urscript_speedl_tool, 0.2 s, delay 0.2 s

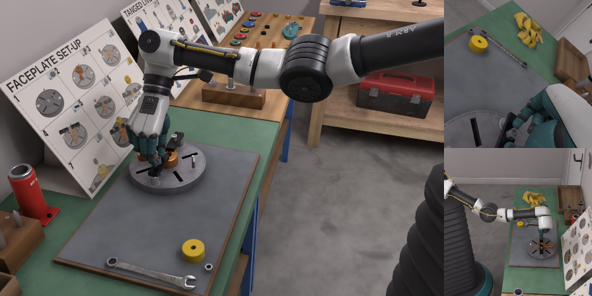R -141 544 720, 0 100 -1, -29 -1 -96, 10, tips 15 29 124, 15 65 125, 6 44 74, -10 40 66, -21 39 60. Base. Camera 633, 0 58 81, 100 0 0

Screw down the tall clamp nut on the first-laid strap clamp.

speedl(in_tool([0.002, -0.002, -0.001, 0.00, 0.00, 0.00]), a=5)
rq_move(227)
set_thumb([0.000, 0.000, 0.000])
set_index([0.000, 0.000, 0.000])
set_middle([0.000, 0.000, 0.000])
set_ring([0.000, 0.000, 0.000])
set_little([0.000, 0.000, 0.000])
set_base([0.000, 0.000, 0.00])
